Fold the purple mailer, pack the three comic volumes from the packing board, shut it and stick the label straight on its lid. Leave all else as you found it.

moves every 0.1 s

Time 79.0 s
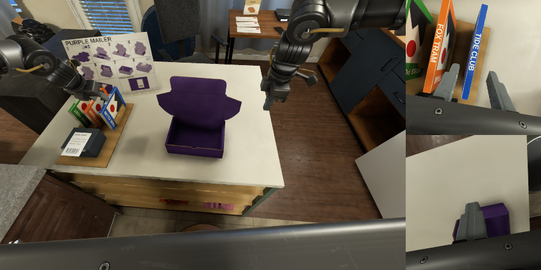C555 R556613356500600499487499401000e603524321 L388630388503591542600500492044e370542303

hold
hold
hold
hold
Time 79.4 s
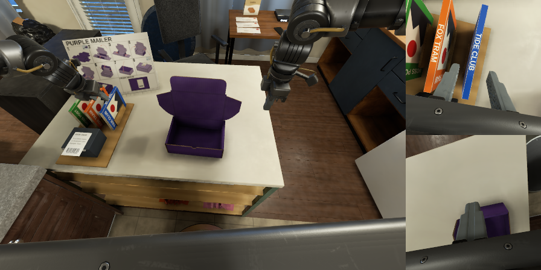C555 R556612356500600500487500401000e603524322 L388630388503590542600500492044e370542304

hold
L501501500
hold
hold
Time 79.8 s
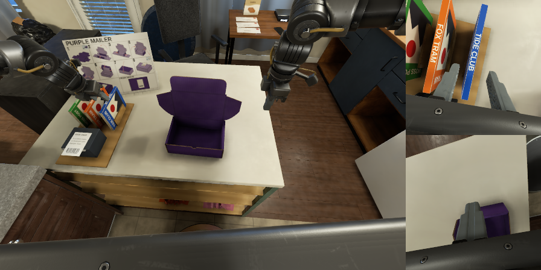C555 R556612356500600500487500401000e603524322 L389630388503591542600500492044e371542304

hold
L499521509
L498538518500501500500
L498537517
